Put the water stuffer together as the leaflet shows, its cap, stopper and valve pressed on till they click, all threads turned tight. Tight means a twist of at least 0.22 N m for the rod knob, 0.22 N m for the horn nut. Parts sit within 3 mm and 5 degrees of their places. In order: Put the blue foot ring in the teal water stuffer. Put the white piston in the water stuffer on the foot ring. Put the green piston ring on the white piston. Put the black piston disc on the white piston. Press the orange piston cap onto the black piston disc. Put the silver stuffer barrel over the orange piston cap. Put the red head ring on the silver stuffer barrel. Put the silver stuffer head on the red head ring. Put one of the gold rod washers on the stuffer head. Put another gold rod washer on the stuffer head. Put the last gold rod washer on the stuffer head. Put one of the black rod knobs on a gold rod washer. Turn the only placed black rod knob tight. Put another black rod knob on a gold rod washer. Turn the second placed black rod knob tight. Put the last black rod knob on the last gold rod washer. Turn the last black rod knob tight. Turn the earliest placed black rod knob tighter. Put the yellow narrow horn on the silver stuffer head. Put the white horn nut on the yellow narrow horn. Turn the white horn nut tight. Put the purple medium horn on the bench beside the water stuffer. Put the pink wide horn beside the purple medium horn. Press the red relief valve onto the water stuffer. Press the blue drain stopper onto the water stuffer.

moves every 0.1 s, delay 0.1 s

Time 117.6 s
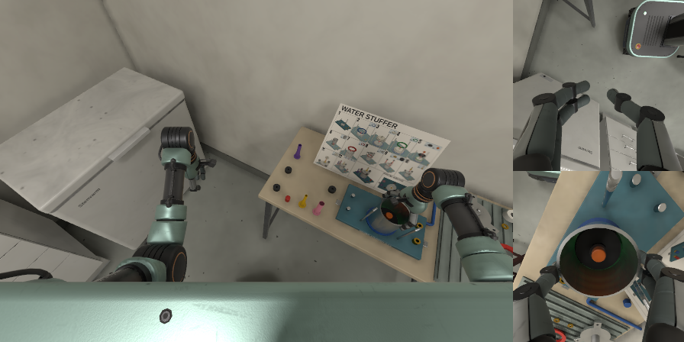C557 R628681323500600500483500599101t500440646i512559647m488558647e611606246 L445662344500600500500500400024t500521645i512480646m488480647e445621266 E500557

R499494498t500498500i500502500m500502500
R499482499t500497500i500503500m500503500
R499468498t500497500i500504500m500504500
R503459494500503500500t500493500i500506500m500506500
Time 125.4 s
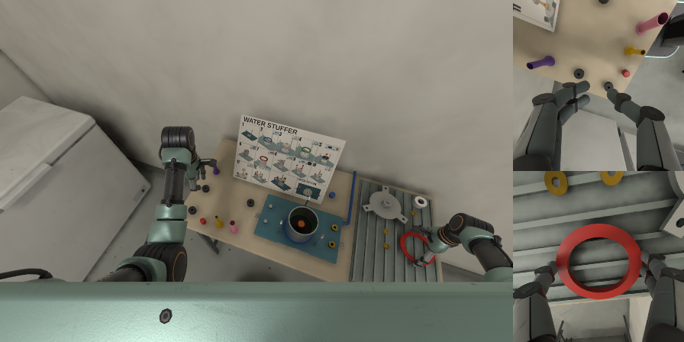C557 R652703296500600500542500591116t500433646i512565647m488567647e615602239 L446662344500600500500500400024t500521645i512480646m488480647e445621266 E500557

R490476499500499499500
R478469497500497499500
R460473496500496500500
R449477495500495501500
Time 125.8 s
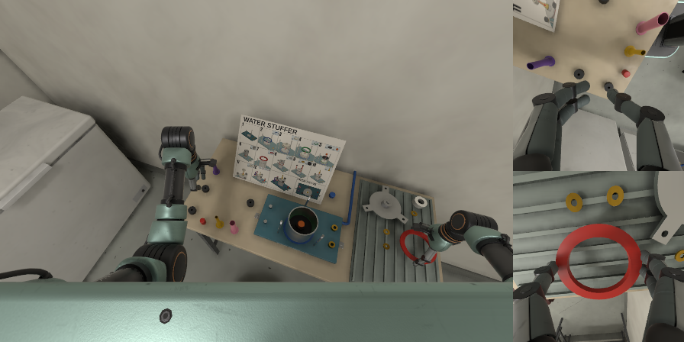C557 R642693296501600500538500592116t500433646i512565647m488567647e621595229 L446662344500600500500500400024t500521645i512480646m488480647e445621266 E500557

R446478496500494501500
R446479497500494500500
R447480497500495500500
R447479496500495501500
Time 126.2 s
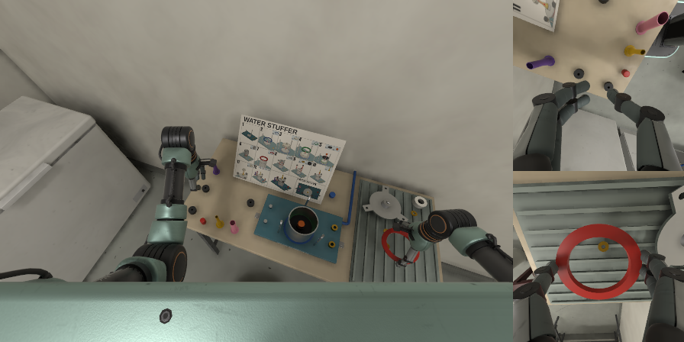C557 R622685294501600500531500595116t500433646i512565647m488567647e623591224 L446662344500600500500500400024t500521645i512480646m488480647e445621266 E500557

R447479496500494501500
R448480496500494501500
R446479496500494500500
R447479496499495500500
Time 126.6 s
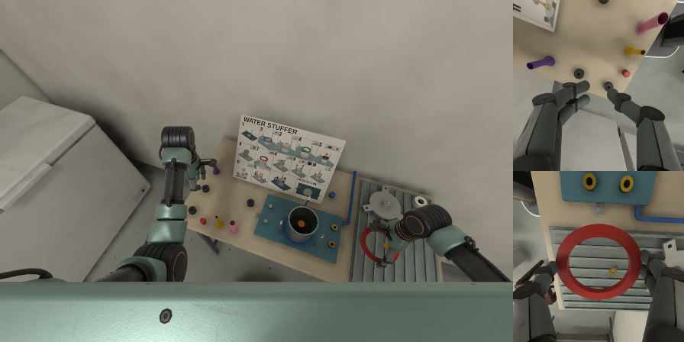C557 R599677293501600500523500597116t500433646i512565647m488567647e619595219 L446662344500600500500500400024t500521645i512480646m488480647e445621266 E500557

R447479496499495500500
R448480497500494500500
R451481497500494500500
R455482497500495500500
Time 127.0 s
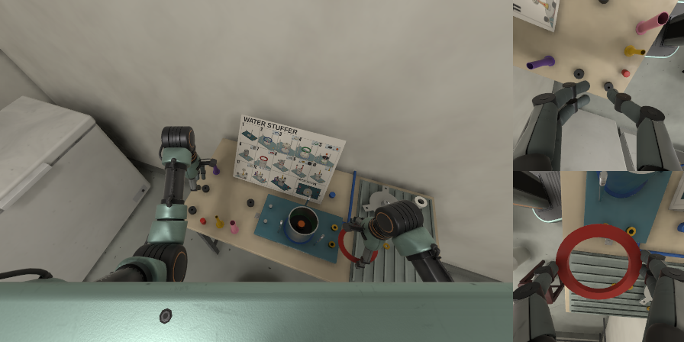C557 R574667291501600500513500599116t500433646i512565647m488567647e592615214 L446662344500600500500500400024t500521645i512480646m488480647e445621266 E500557

R462485497500496500500
R471489497
R484494498499498500500
R493497499
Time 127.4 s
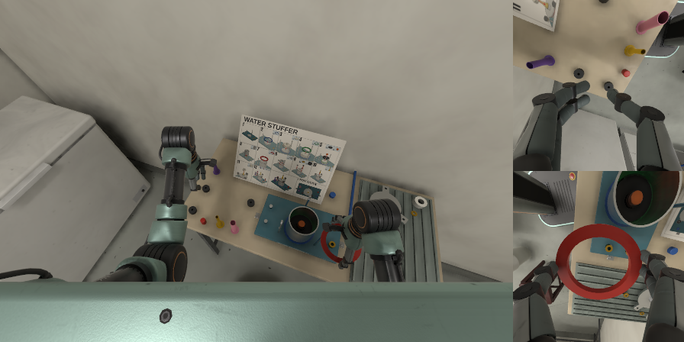C557 R563662291501600500509500600116t500433646i512565647m488567647e568622214 L446662344500600500500500400024t500521645i512480646m488480647e446621266 E500557

R498499499
hold
hold
hold
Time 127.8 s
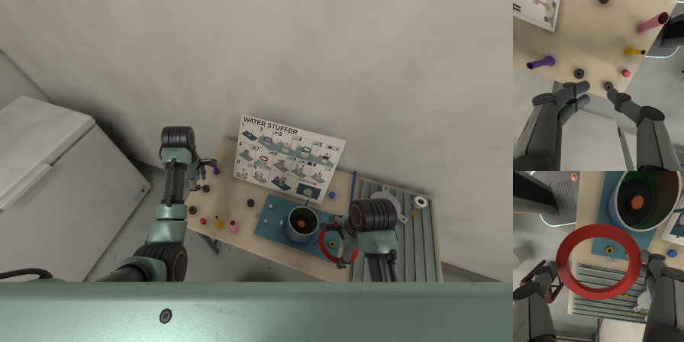C557 R561662291501600499509501600116t500433646i512565647m488567647e565623214 L446662344500600500500500400024t500521645i512480646m488480647e446621266 E500557

hold
hold
R500500499
hold
R500500499
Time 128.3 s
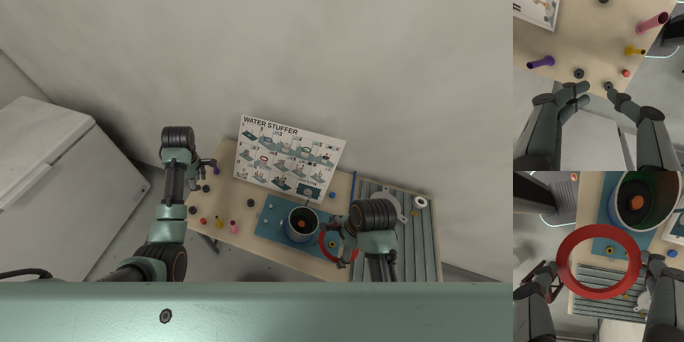C557 R562662291501600499509501600116t500433646i512565647m488567647e566623214 L446662344500600500500500400024t500521645i512480646m488480647e446621266 E500557

hold
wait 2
B505502508
B514507525
B524512542
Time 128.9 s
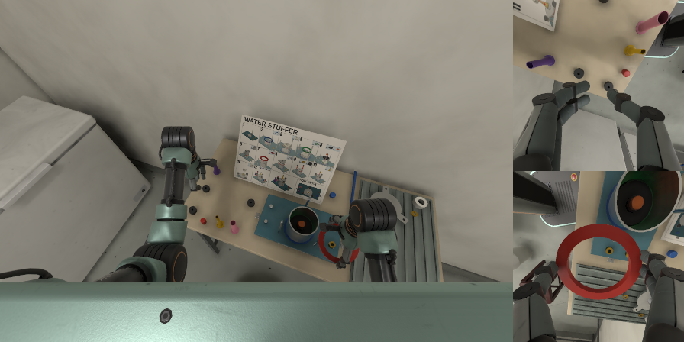C557 R561663291501600500509500600116t500433646i512565647m488567647e565623214 L446662344500600500500500400024t500521645i512480646m488480647e445621267 E500557

R497499504500500500500 B529515551
B528514548
B520511536
B509505518
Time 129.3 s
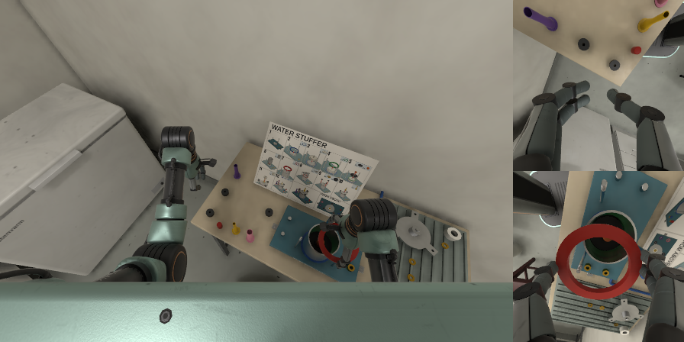C557 R562662290501600499509501600116t500433646i512565647m488567647e567622213 L446663343500600499500499400024t500521645i512480646m488480647e445620265 E500557

hold
hold
hold
hold
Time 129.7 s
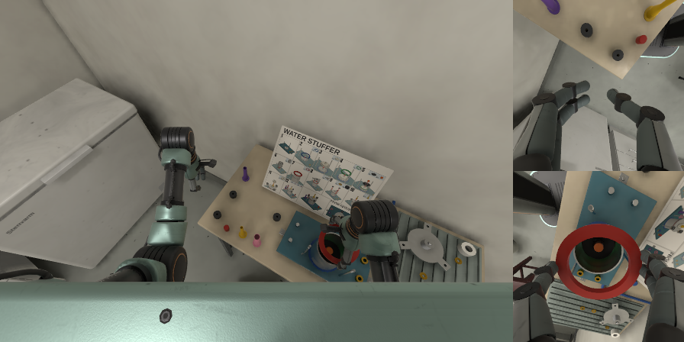C557 R562662290501600500509500600116t500433646i512565647m488567647e567622213 L446661343500600500500500400024t500521645i512480646m488480647e446621266 E500557

hold
hold
hold
hold
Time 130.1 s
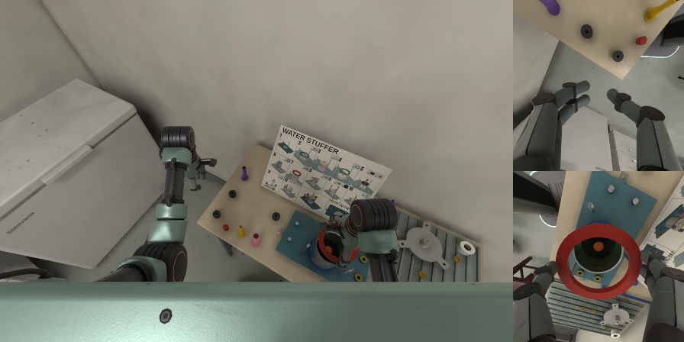C557 R562663291500600499509501600116t500433646i512565647m488567647e567622213 L446662344500600500500500400024t500521645i512480646m488480647e446621266 E500557

hold
R500505498
R499511500
R498512501
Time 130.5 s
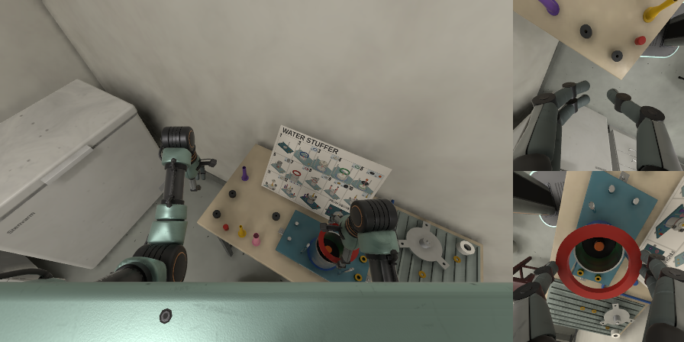C557 R561663291500600500509500600116t500433646i512565647m488567647e566622214 L446662344500600500500500400024t500521645i512480646m488480647e445621267 E500557

R499511500
R499510498501500500500
R500511497
R500510498
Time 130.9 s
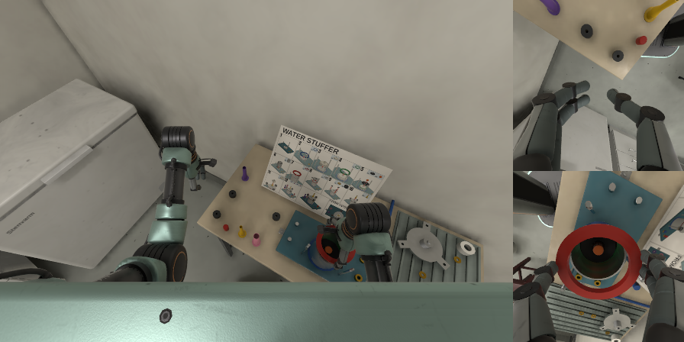C557 R561669291500600500509500600116t500433646i512565647m488567647e565622212 L446662344500600500500500400024t500521645i512480646m488480647e446621266 E500557

R500509500
R500507500
R500504500
hold
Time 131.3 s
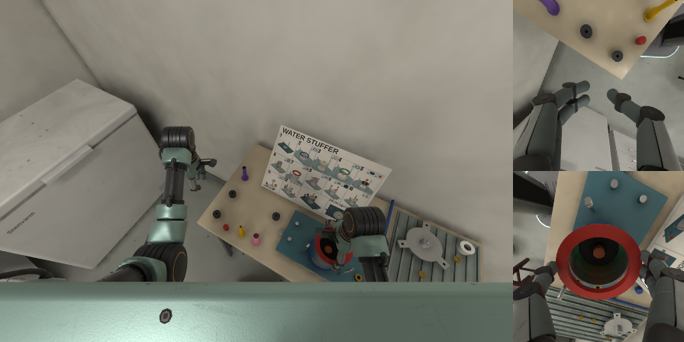C557 R561673291500600500509500600116t500433646i512565647m488567647e564622212 L446662344500600500500500400024t500521645i512480646m488480647e446621266 E500557

R500500499
R500500499
R499500499
R499500499
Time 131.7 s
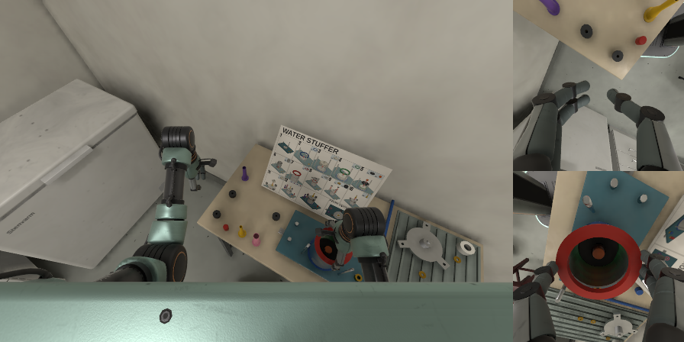C557 R561674291500600500509500600116t500433646i512565647m488567647e564622211 L446662344500600500500500400024t500521645i512480646m488480647e446621266 E500557

hold
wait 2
R500500499
R501502499500500501500
R501504499
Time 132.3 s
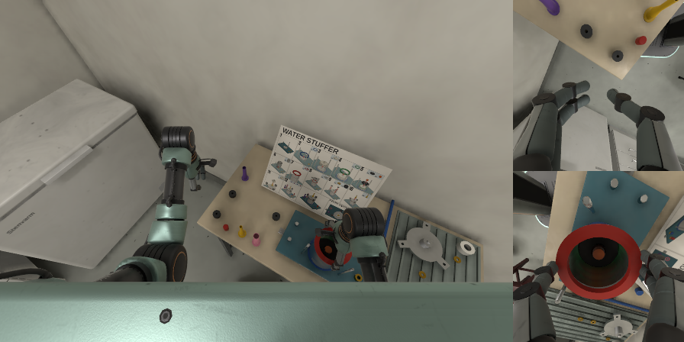C557 R561674291500600500509500600116t500433646i512565647m488567647e564622211 L446662344500600500500500400024t500521645i512480646m488480647e446621266 E500557

R501505499
R500505499
R500504499
R500503498
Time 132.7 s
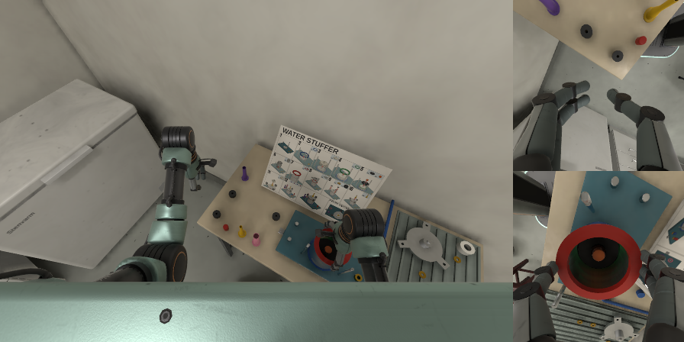C557 R561676291499600500509500600116t500433646i512565647m488567647e565622211 L446662344500600500500500400024t500521645i512480646m488480647e446621266 E500557

R500499499500500500500
hold
hold
hold
